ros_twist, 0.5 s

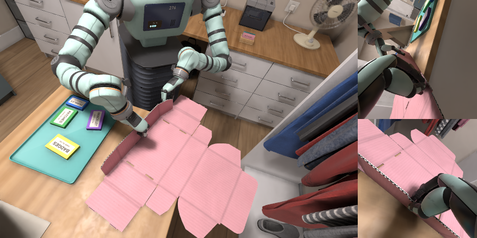R 579 -263 893, -24 4 -97, 80 57 -18, 0, tips 13 32 103, 18 42 104, 4 43 104. L 479 -109 861, 42 -11 -90, -32 91 -26, 0, tips 13 -36 102, 17 -46 104, 4 -48 104. Base. Camera 910 -349 1439, -48 35 -80, 41 90 14

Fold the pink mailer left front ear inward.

right_twist: {linear: {x: 0.000, y: 0.000, z: 0.000}, angular: {x: 0.00, y: 0.00, z: 0.00}}
right_gripper: {position: 0.000}
right_thumb: {thumb_x: 0.000, thumb_y: 0.000, thumb_z: 0.000}
right_index: {index_x: 0.000, index_y: 0.000, index_z: 0.000}
right_middle: {middle_x: 0.000, middle_y: 0.000, middle_z: 0.000}
left_twist: {linear: {x: 0.128, y: -0.034, z: 0.004}, angular: {x: -0.25, y: 0.39, z: -0.01}}
left_gripper: {position: 0.000}
left_thumb: {thumb_x: 0.000, thumb_y: 0.003, thumb_z: 0.001}
left_index: {index_x: 0.001, index_y: 0.000, index_z: -0.001}
left_middle: {middle_x: 0.000, middle_y: -0.001, middle_z: 0.000}
cmd_vel: {linear: {x: 0.000, y: 0.000}, angular: {z: 0.000}}
